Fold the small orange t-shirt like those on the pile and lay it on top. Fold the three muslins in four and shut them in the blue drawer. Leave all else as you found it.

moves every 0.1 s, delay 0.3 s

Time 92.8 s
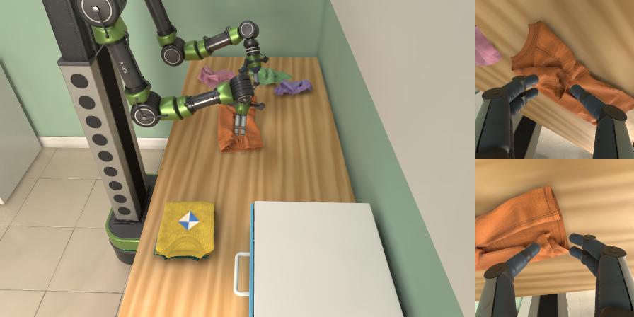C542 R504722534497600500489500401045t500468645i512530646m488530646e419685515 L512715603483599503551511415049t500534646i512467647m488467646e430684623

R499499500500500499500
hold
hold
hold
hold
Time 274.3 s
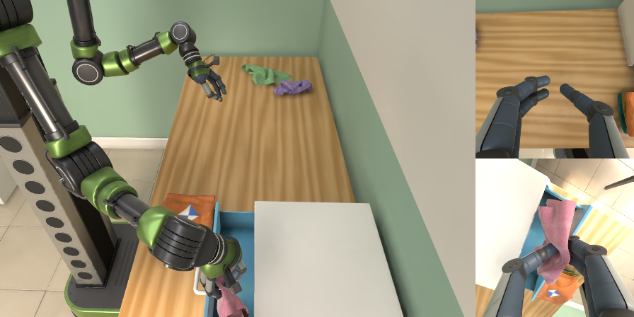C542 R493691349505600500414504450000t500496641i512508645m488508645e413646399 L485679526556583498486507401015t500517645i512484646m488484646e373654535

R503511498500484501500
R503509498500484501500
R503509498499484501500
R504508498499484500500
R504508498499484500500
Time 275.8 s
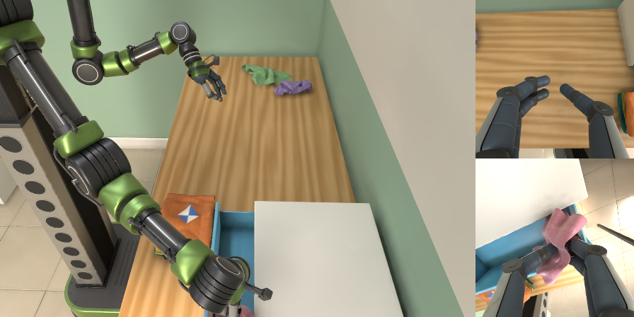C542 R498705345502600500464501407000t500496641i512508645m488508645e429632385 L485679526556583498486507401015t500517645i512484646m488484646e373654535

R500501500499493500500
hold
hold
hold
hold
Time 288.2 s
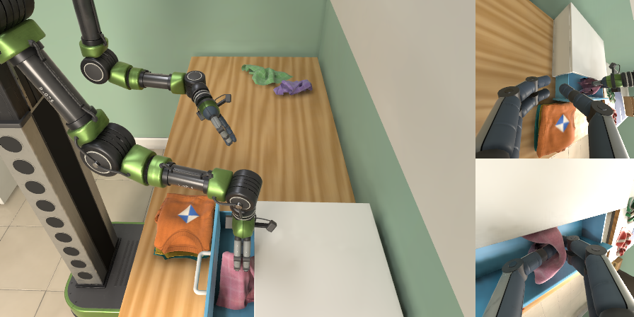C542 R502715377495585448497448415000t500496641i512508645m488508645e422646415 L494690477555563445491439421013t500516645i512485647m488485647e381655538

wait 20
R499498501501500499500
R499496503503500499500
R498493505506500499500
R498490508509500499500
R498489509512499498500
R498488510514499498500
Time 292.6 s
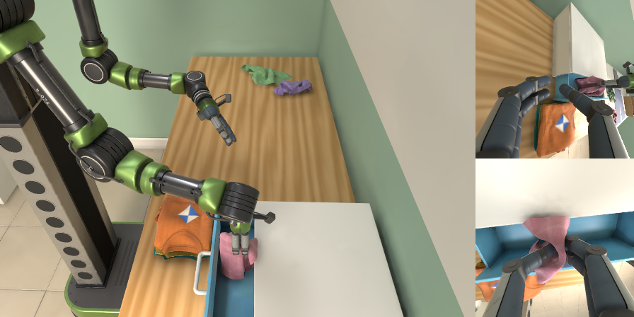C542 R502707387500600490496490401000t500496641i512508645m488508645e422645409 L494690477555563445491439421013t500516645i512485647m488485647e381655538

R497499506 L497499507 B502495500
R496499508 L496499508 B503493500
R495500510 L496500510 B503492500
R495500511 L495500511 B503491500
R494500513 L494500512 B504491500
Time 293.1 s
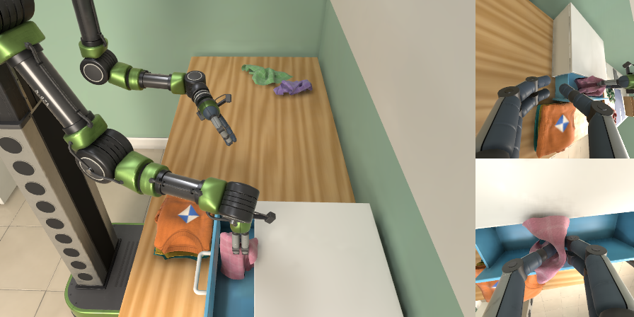C542 R502707386500600490496490401000t500496641i512508645m488508645e422645408 L494690477555563445491439421013t500516645i512485647m488485647e381655536

R494499514 L494499514 B504490500
R494499515 L494499515 B505489500
R493499516 L494499516 B505488500
R493499516 L493500516 B505487500
R493499517 L493500517 B505486500
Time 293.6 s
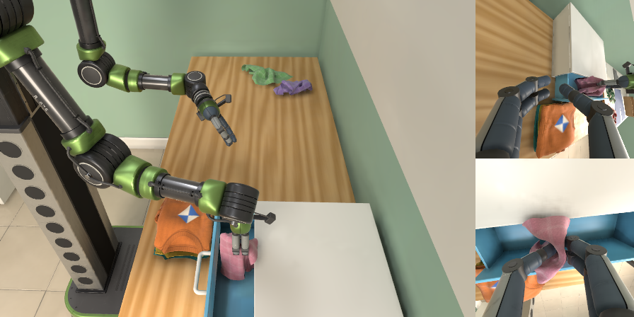C542 R502707386500600490496490401000t500496641i512508645m488508645e421647406 L494690476555563445491439421013t500516645i512485647m488485647e380654531

R492499518 L492499518 B506486500
R492500519 L492499519 B506485500
R492499520 L492500520 B506485500
R492500521 L492500521 B506485500
R491499521 L492500521 B506485500
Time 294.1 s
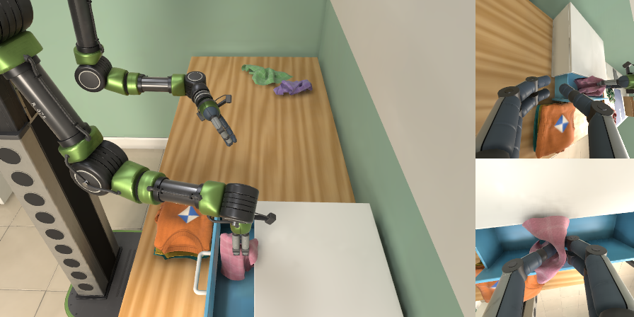C542 R502707386500599490496490401000t500496641i512508645m488508645e420649401 L494690476555563445491439421013t500516645i512485647m488485647e380654523

R492499522 L491499521 B507484500
R491499521 L491499520 B507484500
R492499520 L492499520 B506484500
R491500520 L492500520 B506485500
R491499520 L491500521 B506485500
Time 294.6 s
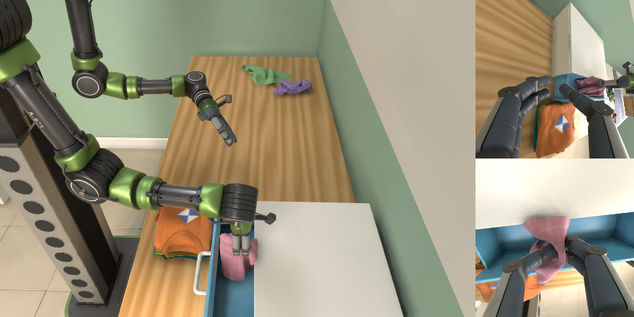C542 R502707386500599490496490401000t500496641i512508645m488508645e418651396 L494690476555563445491439421013t500516645i512485647m488485647e380654513

R492499521 L492500521 B506485500
R492499520 L492500520 B506485501
R492500519 L493500518 B506486501
R493499518 L493500518 B506487500
R493500518 L493499517 B505487499
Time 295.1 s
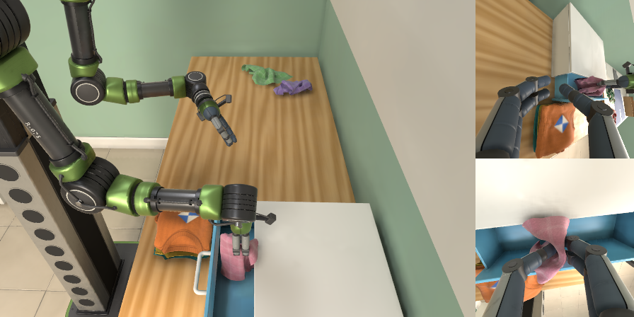C542 R502707386500599490496490401000t500496641i512508645m488508645e417652391 L494690476555563445491439421013t500516645i512485647m488485647e382653502

R493499517 L493499517 B505488500
R493499516 L493499515 B505489500
R493499515 L493499515 B504489500
R494500513 L494500514 B503490500
R494500511 L495500512 B503491500
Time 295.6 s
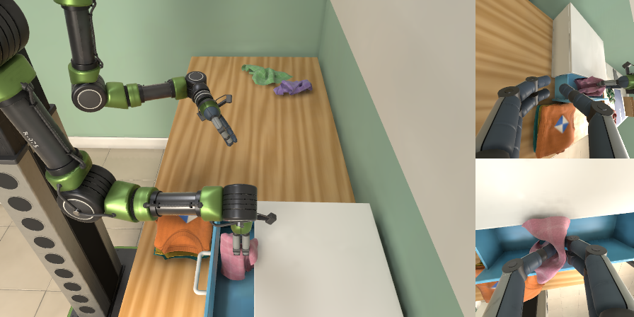C542 R503707386500599490496490401000t500496641i512508645m488508645e416653385 L495690476555563445491439421013t500516645i512485647m488485647e385653492

R495499510 L495500510 B504493500
R496499510 L496500509 B503494500
R497499509 L497500508 B502495500
R497499507 L497499507 B502495500
R497499505 L497499505
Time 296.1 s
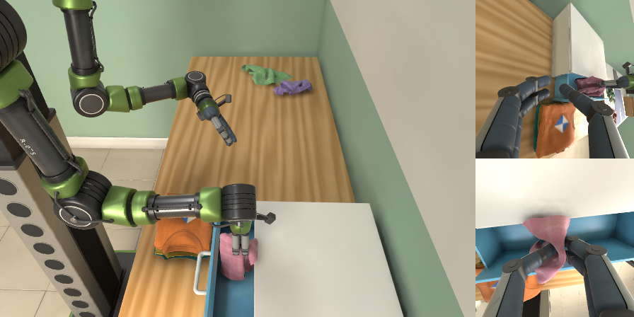C542 R502707386500599490496490401000t500496641i512508645m488508645e416653381 L494690476555563445491439421013t500516645i512485647m488485647e388653486

L498499503 B501498500
R498499502
hold
hold
hold
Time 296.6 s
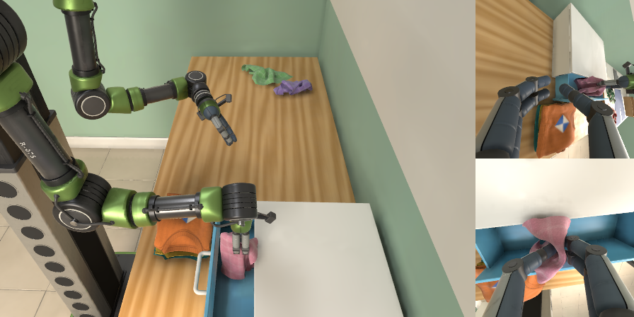C542 R502707387500599490496490401000t500496641i512508645m488508645e416654380 L494690477555563445491439421013t500516645i512485647m488485647e389653483

R499500500
hold
hold
hold
hold
R499499500502500500500
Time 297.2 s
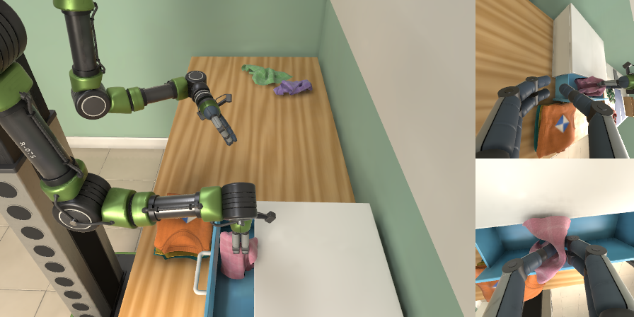C542 R502707387500599490496490401000t500496641i512508645m488508645e416654380 L494690477555563445491439421013t500516645i512485647m488485647e389653483

R499499500504500500500
R499499501507500500500
R499500501510500499500
R499500502513500499500
R499500502515500499500
R499499502516500499500
R499499501517500500500
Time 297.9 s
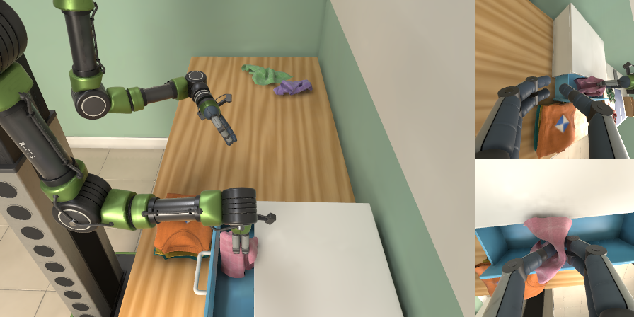C542 R502707387500600497496497400000t500496641i512508645m488508645e416654379 L494690477555563445491439421013t500516645i512485647m488485647e389653483

R499500502517500500500
R500500502516500499500
R499500502515499499500
R499500501514500499500
R499500501511500500500
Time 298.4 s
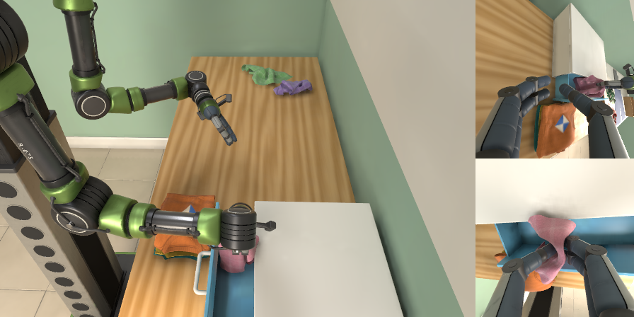C542 R502707389501598520496520402000t500496641i512508645m488508645e417653377 L494690477555563445491439421013t500516645i512485647m488485647e389653483

R499500501508500500500
hold
hold
hold
hold
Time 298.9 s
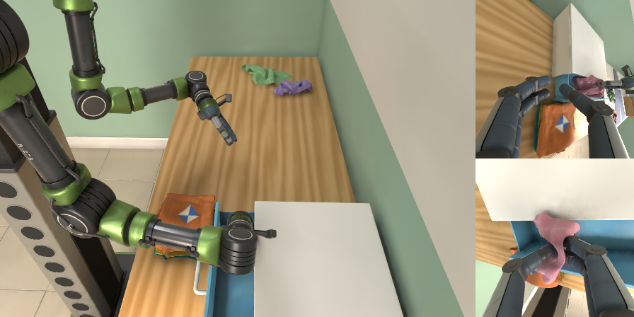C542 R502707390501593537496537407000t500496641i512508645m488508645e418653375 L494690477555563445491439421013t500516645i512485647m488485647e389653483

hold
hold
R499500499
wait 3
R499500499501500500500
R498502496502500500500
R498504492504500499500
R498506488506500499500
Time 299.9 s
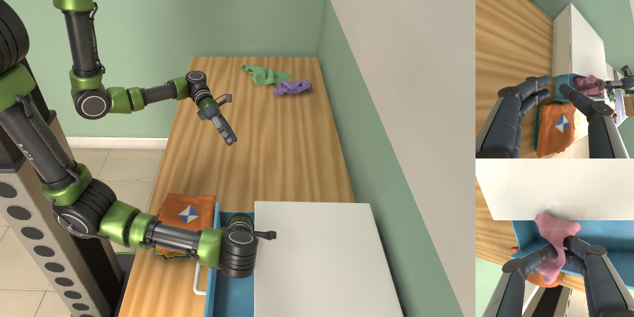C542 R502708390501592539497539408000t500496641i512508645m488508645e418653375 L494690477555563445491439421013t500516645i512485647m488485647e389653483

R498509484507500499500
R497511481507500500500
R497512480506500499500
R499512480505501499500
R499512480504501498500
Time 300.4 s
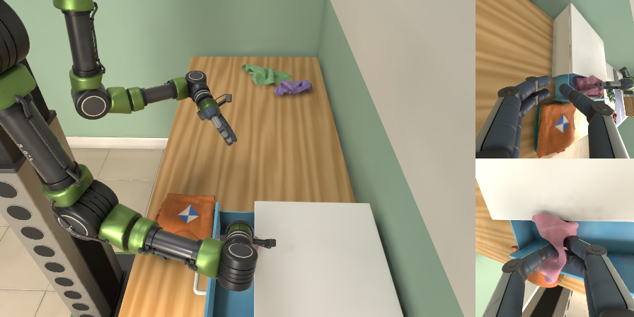C542 R502709386502590544497544410000t500496641i512508645m488508645e420652374 L494690477555563445491439421013t500516645i512485647m488485647e389653483

R499513480503501498500
R500513480502501497500
R500513480501502497500
R500513481500503496500
R500513481500503496500
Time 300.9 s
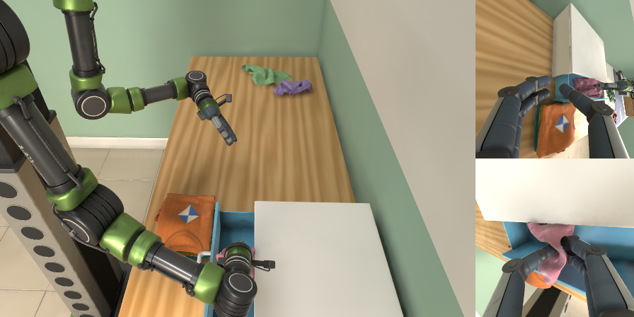C542 R502715378504586551497551414000t500496641i512508645m488507645e424651369 L494690477555563445491439421013t500516645i512485647m488485647e389653483

R500512483500503496500
R500511485500502496500
R500508489499502497500
R500505492
hold
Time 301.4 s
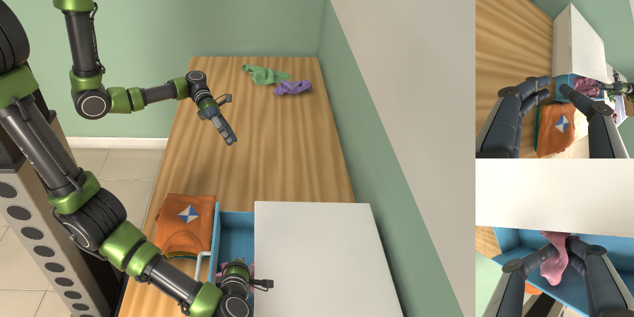C542 R502721370510585552497553415000t500496641i512508645m488507645e426650365 L494690477555563445491439421013t500516645i512485647m488485647e389653483

R499501499500500499500
hold
hold
hold
L495499496500503503500
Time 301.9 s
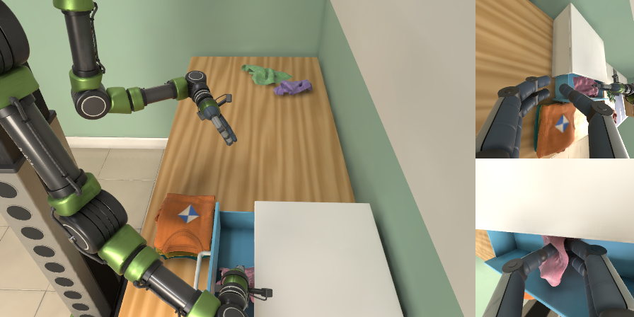C542 R502723366514585551497552415000t500496641i512508645m488507645e427649364 L494690477555563445491439421013t500516645i512485647m488485647e389653483

L491498491500506507500
L487497485500510512500
L484496481501512515500
L484496481501513515500
L486497484500511513500
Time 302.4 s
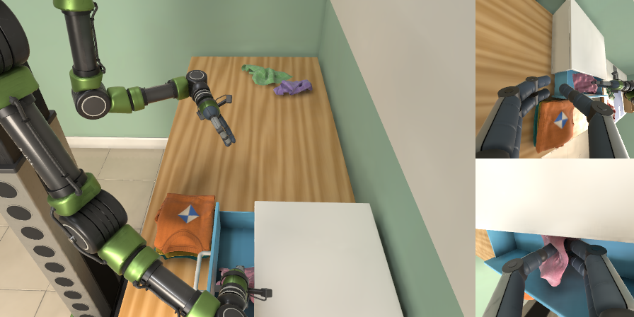C542 R502723366514585551497552415000t500496641i512508645m488507645e427649364 L493690475549566443491439422013t500516645i512485647m488485647e389653484

L491498490500507508500
L495499495
hold
hold
hold
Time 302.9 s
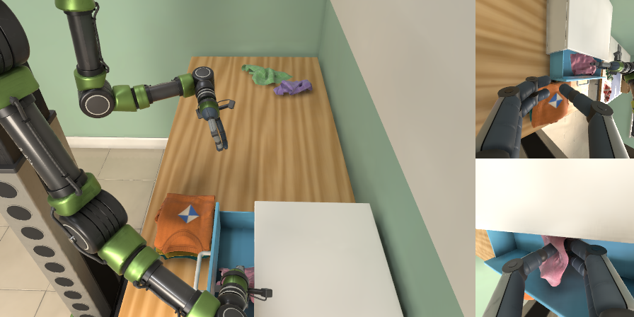C542 R502723367514585551497552415000t500496641i512508645m488507645e427649364 L487689468528573438491438422013t500516645i512485647m488485647e392654486

R499497502499500501500 L499499500501500500500t500505500i500496500m500496500
R499494504497500502500 L499499499502500499500t500513500i500487500m500487500
R499489508494500503500 L498498497505499498500t500520500i500479500m500479500
R498485511491501505500 L498498496509498496500t500524500i500476500m500476500
R497482514488501507500 L497498495512498495500m500482500
R497480516486502508500 L497497494514497494500
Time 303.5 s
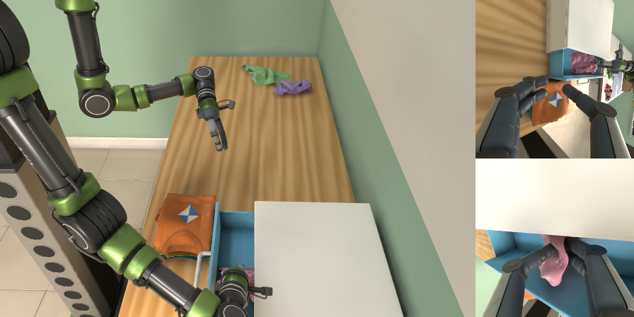C542 R502722367513586550496551414000t500496641i512508645m488507645e427650364 L487689468528574439490439422027t500523645i512478647m488479647e392654486

R497481515487505507500 L497497494514497493500
R496482514489509506500 L497497494515497493500i500498500
R496484512491513506500 L498498494515497493500
R495485511492514505500 L497498494515497493500
R496487510492515505500 L497498495515496493500
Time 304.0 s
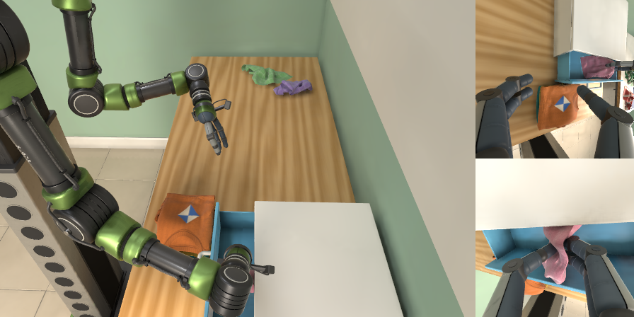C542 R502716372505593535490536407000t500496641i512508645m488507645e420652371 L486689466535581452489453413068t500544645i512458647m488458647e385653486

R496487510492515505500 L497498495515496493500
R496488510492515505500 L497498496515497493500
R496488509491515504500 L498498497514497493500
R496488509492516504500 L497499498512497491500
R496487509493517503500 L497499499509497488500
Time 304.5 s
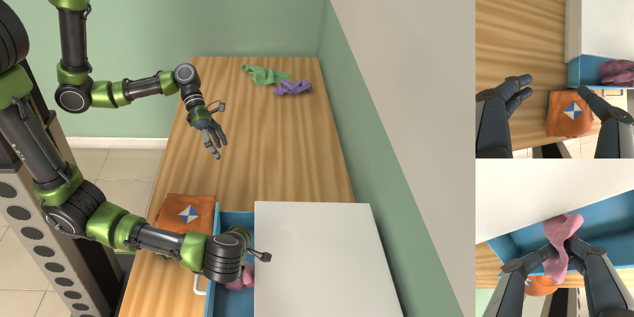C542 R500710376503598521467521408000t500496641i512508645m488507645e412654376 L486688464546585475490476403069t500544645i512457647m488457647e377651488

R496487508495517502500 L496500499505498486500
R495487507495517501500 L497500499503498484500
R494488507496518501500 L497500500501498483500
R495487507496518501500 L497501500501498483500
R494487506496518501500 L497501500501498483500
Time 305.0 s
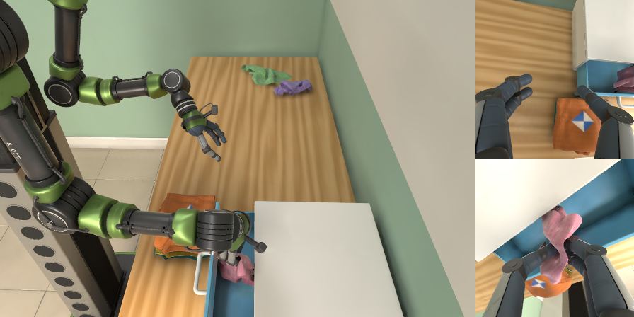C542 R499705379501599511448510415000t500496641i512508645m488507645e406655379 L486688463557581488492491401069t500544645i512457647m488457647e369648493

R495486506496517501500 L497501500501498483500
R495485507496518501500 L496501501501498483500
R496482508496517501500 L496501501501499483500
R496476508497514501500 L497501501501499483500
R496470508498510501500 L497501501501498483500
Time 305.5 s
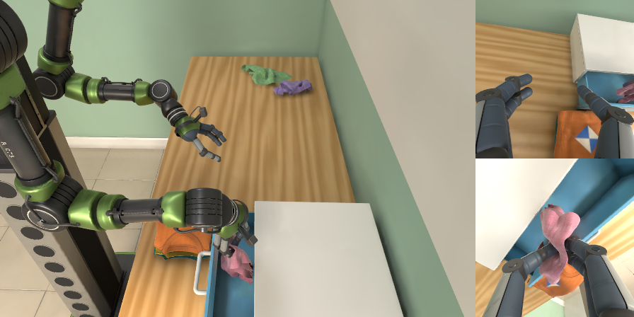C542 R497700382501600504426503433000t500496641i512508645m488507645e399655381 L485688463577564491493495400069t500544645i512457647m488457647e360644497

R497465508499507500500 L497501502501498483500
R498462509 L497502503501498483500
R499461510500503500500 L497502503502498484500
R499462512 L498501503502498486500
R501469518500497501500 L498501502501499489500
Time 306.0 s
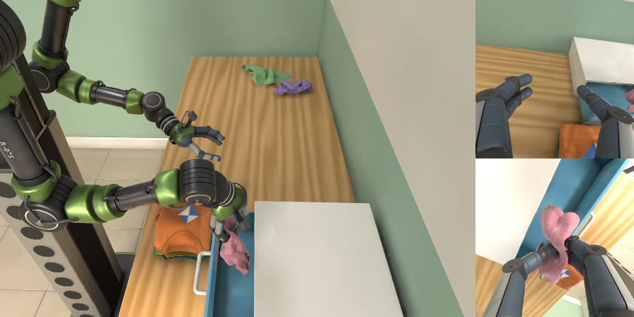C542 R496689385500600500416500446000t500496641i512508645m488507645e397655381 L485688463590543494494498400069t500544645i512457647m488457647e354640500

R504477524500491500500 L499501502501499493500
R507485530500486500500
R510489534500485500500
R511492536500485501500 L499499500500500499500
R513494537500486500500 L499499500
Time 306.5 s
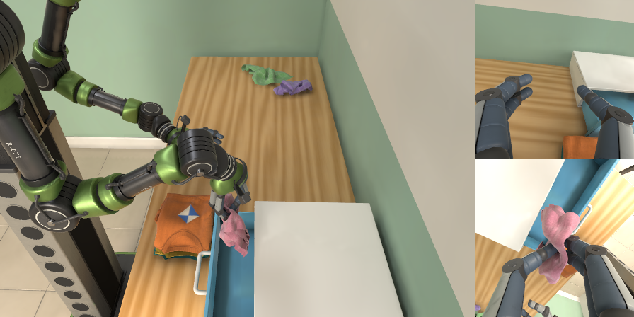C542 R496676391500600500417500445000t500496641i512508645m488507645e402655381 L484688464596528496496500400069t500544645i512457647m488457647e354640503

R514495538501486500500
R514496538501486500500
R514497537501486500500
R514498537500485500500
R515500537500485500500
